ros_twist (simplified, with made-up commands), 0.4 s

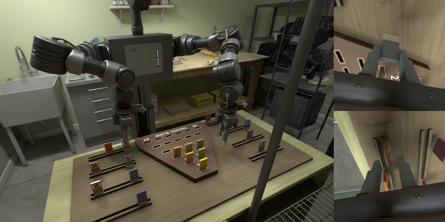R 401 -226 101, 1 -12 -99, 100 3 0, 29. L 611 169 107, -4 -1 -100, 93 -36 -3, 31. Base. Camera 1085 -324 571, -80 37 -46, 44 90 -4

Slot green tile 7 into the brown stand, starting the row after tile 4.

right_twist: {linear: {x: 0.000, y: 0.000, z: 0.000}, angular: {x: 0.00, y: 0.00, z: 0.00}}
right_gripper: {position: 0.029}
left_twist: {linear: {x: -0.125, y: -0.093, z: 0.000}, angular: {x: -0.17, y: 0.25, z: -1.73}}
left_gripper: {position: 0.027}
cmd_vel: {linear: {x: 0.000, y: 0.000}, angular: {z: 0.000}}
